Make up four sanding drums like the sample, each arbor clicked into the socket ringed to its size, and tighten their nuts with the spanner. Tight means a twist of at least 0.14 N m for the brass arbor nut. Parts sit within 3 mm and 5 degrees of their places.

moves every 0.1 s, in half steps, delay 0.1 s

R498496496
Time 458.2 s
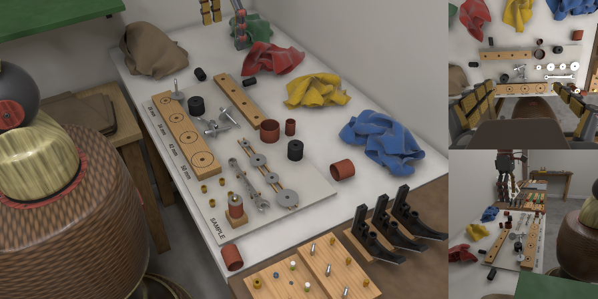C544 R493608454499600500543500410132e415488403

B495500500
B483500500
R496496496 B468500500
B454501500
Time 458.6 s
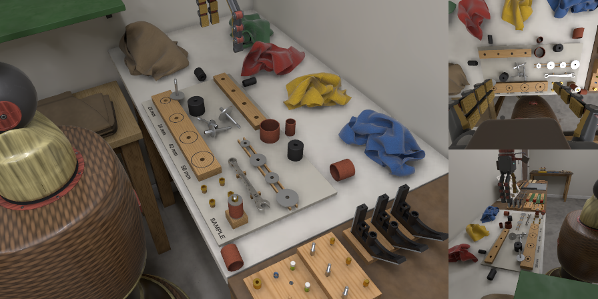C544 R489609453498600499543500410132e412488402

B446501500
B445501500
B450501500
B460501500
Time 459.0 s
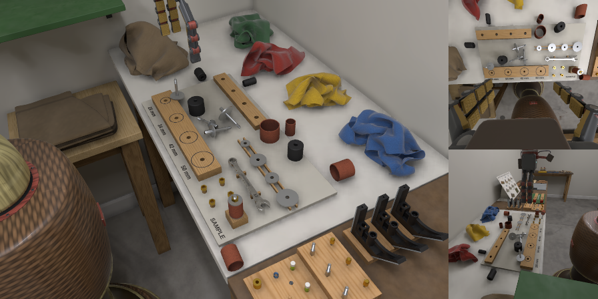C544 R467607442500600500543500410132e393488393

B474500500
hold
hold
hold
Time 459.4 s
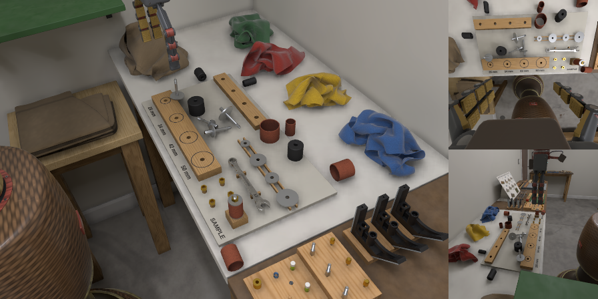C544 R460608439500600500543500410132e383489389

hold
hold
hold
hold
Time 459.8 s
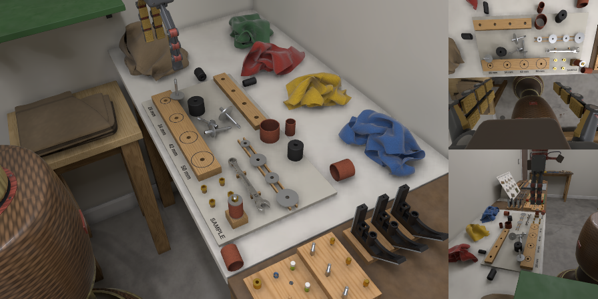C544 R460608439499600499543500410132e383488388

hold
R500502500496496498460
R498506500490490496460
R494514502482478494460
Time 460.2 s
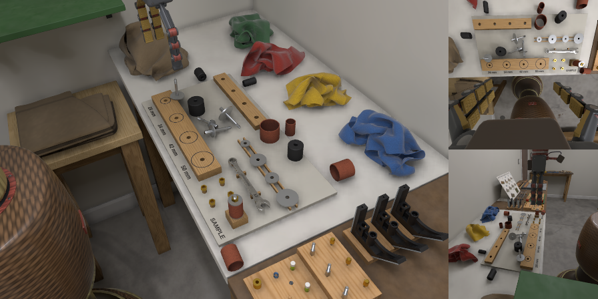C544 R460609439500600497545498411132e383488389

R492522506476470492500
R492530510470464490500
R492532510466460490460
R492532510464460490460
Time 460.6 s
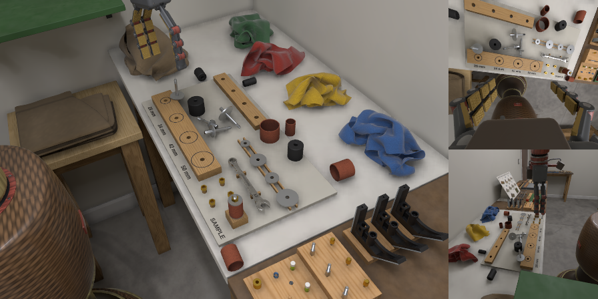C544 R459614441509597479564478426119e386490395

R494530510464460488460
R494530510466458488460
R492530510466458490460
R492532508466458490460
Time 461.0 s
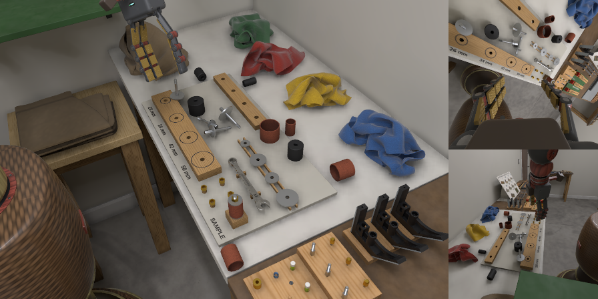C544 R457622444528586457581455462078e388495409

R492532510466458488460
R492532512466460488460
R492532512464460488464
R494530512464458488500
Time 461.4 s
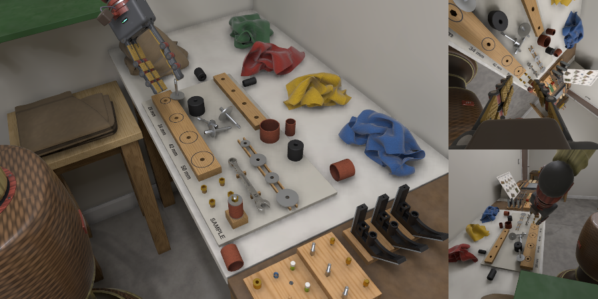C544 R456630447550570449582443501042e388502421

R492530512466458490500
R492532510466458490500
R492532512466458488500
R492532514466458488500
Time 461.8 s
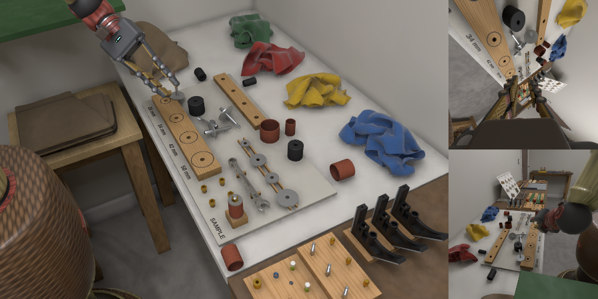C544 R455636450568554451573442536024e386508430

R492530516466460488500
R490530520464460488500
R486532526464458490500
R480532534466458490500
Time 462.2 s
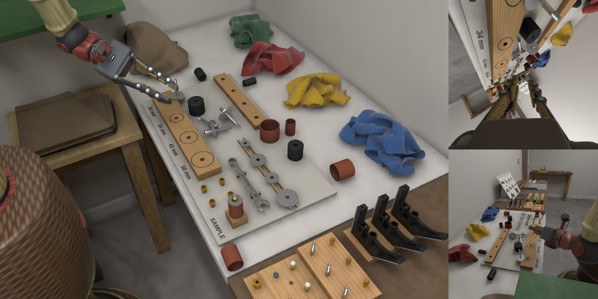C544 R453643454585536462552451570024e384519443

R476532542466458490500
R474532552464458488500
R472532558464458488500
R470532562466458490500
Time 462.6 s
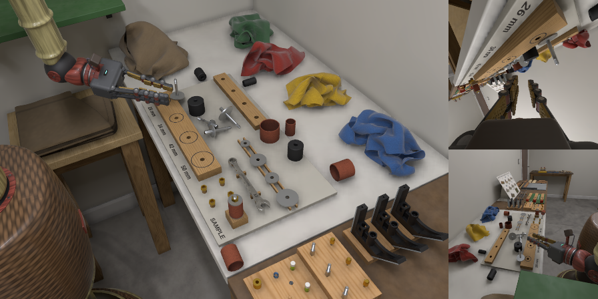C544 R448652466597520486519473594024e377535457

R468530562466458490500
R470528558468460490500
R474524550472464490500
R482516536480474494500
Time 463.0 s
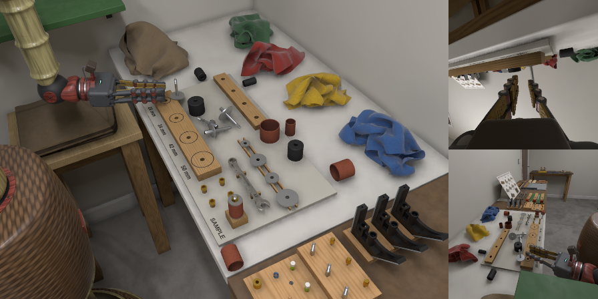C544 R442658478599513508493493600024e373543462

R490510522488484496500
R496502508
R498498500
hold
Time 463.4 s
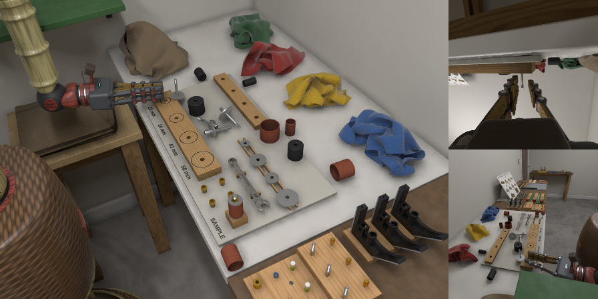C544 R440660482598511517483501599024e371548464

hold
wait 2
R500492496
hold
hold
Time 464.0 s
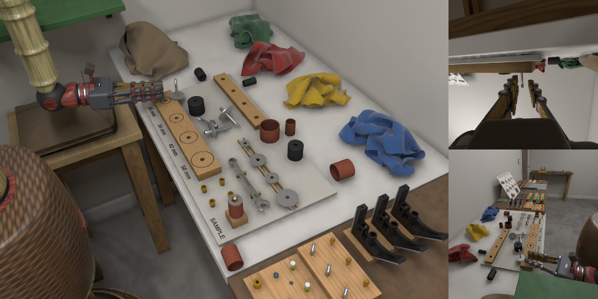C544 R440660482598511517483501599024e371547464

hold
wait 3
R506498496498500500491
R516500496
R530502496498500500500
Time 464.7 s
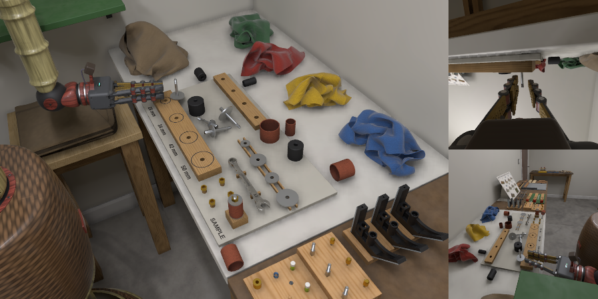C544 R441660482598511517483502599024e373548464

R540502498498500500500
R538500502
R532500502
R522498502
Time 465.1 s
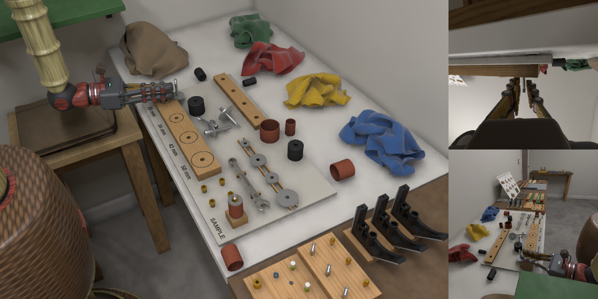C544 R449661483598512516483503599015e380548464

R514498500
hold
hold
hold
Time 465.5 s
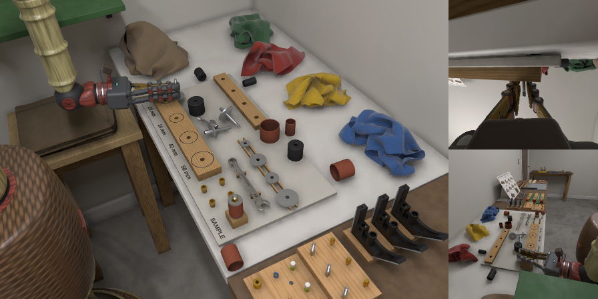C544 R452662483598512516483503599015e382549463

R500496498500500500485
hold
hold
hold
hold
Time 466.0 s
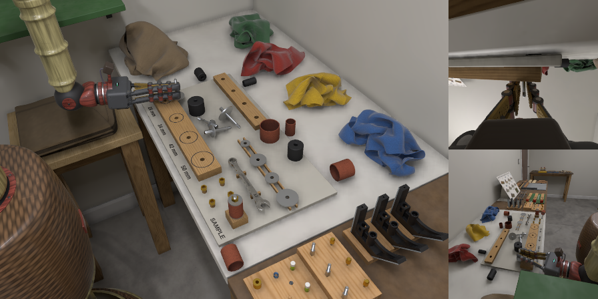C544 R452662483598512516483503599014e382549463

hold
hold
hold
hold
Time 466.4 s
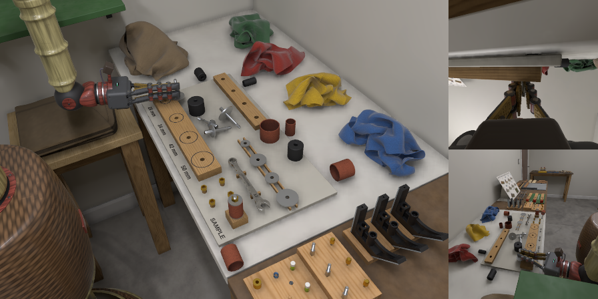C544 R452661483598512516483503599007e382549463

hold
hold
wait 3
R496498498
hold
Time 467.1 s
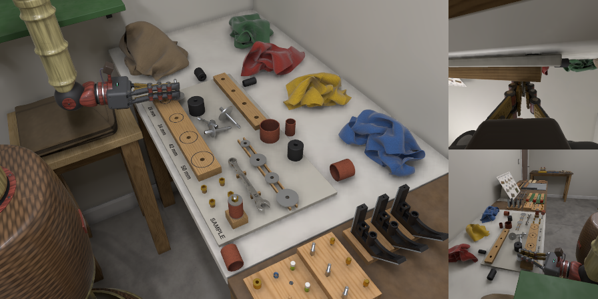C544 R452661483598511516483503599006e382549463

hold
R498484498
R500468498
R504440496
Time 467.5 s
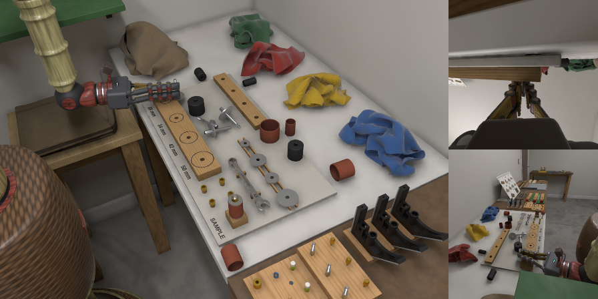C544 R452661483598511516483503599006e382548463

R508426486502504500500
R516444448502518498500
R523476408502532494500
R525494390502538494500
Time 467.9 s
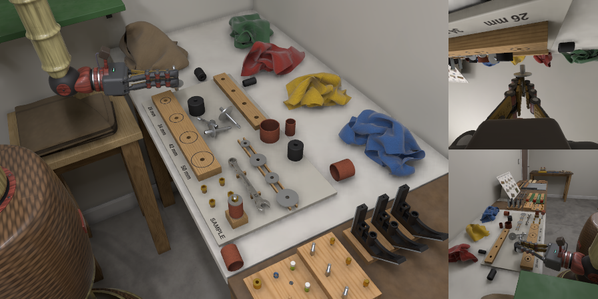C544 R454648476599511509491503600006e383537457

R525498386500540494500
R523496384500540494500
R523498384502538494500
R521502396502534494500
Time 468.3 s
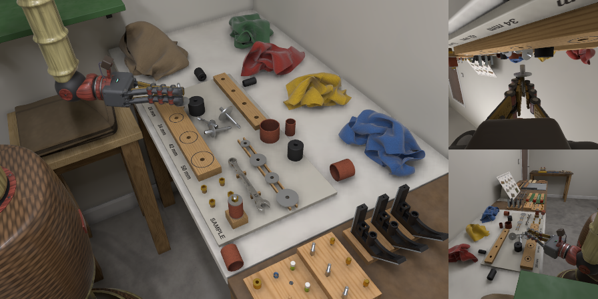C544 R459648456599508485515502599006e387538456

R516510414502530496500
R508520450502518498500
R502526480
R498516496
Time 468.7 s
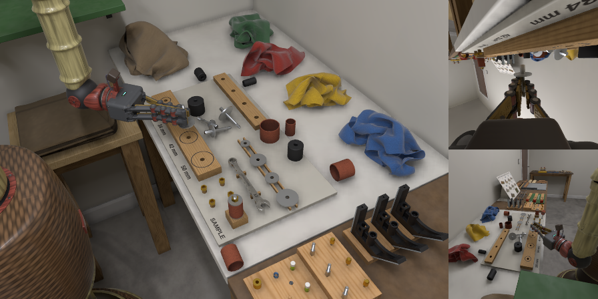C544 R462651439594505466534500594006e394544456

R498504498
R498498496500500500500
hold
hold
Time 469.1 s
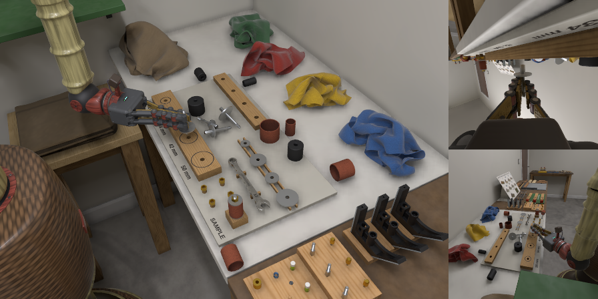C544 R462653439594505465535500594006e395545456

hold
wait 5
R498496498500496500500
R498496498500492500500
R498498498500484500500
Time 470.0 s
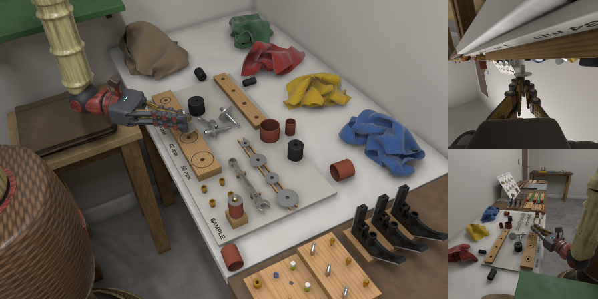C544 R462653439594505466534500594006e395545456

R498498496500476502500
R498498496500472502500
R498498496498474500500
R498500498498480500500
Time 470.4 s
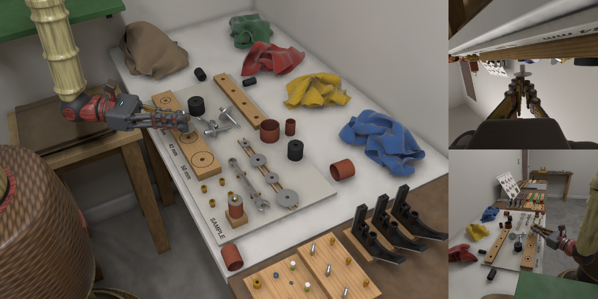C544 R462653439598506481519501598006e395544454

R498498498500488500500
R498496498500494500500
Re504500510
hold
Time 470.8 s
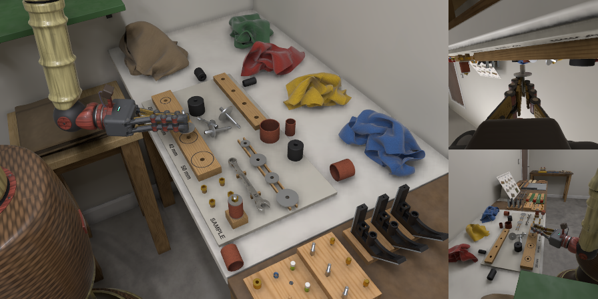C544 R462654439599506492508502600006e397545453

hold
hold
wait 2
R500504498
R500510498502500500500
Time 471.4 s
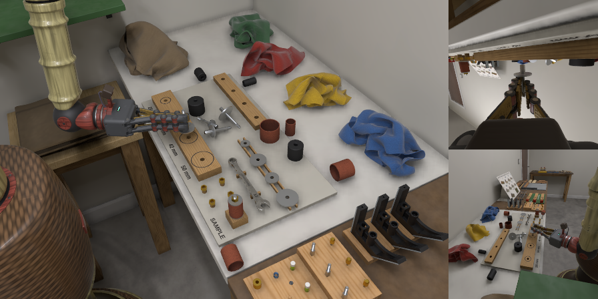C544 R462654439599506492508502600006e397545454

R500512496
R500510496
R500510496
R500508498
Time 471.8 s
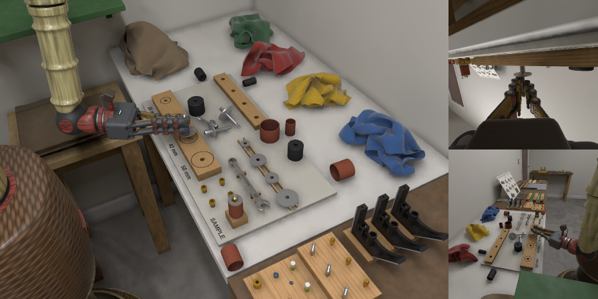C544 R462657439599506492508501600006e398548455

hold
R500500496
hold
hold
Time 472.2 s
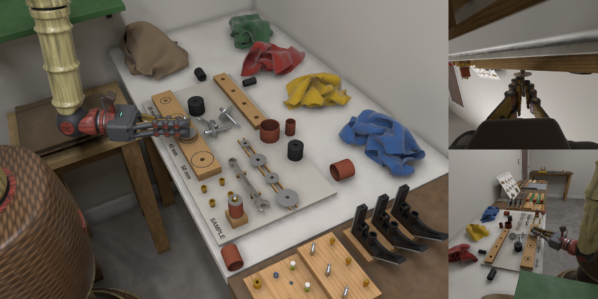C544 R462658439599507492508501600006e398549455

R498504496
R498512496
R500516496
R500514496500500502500
R500512496
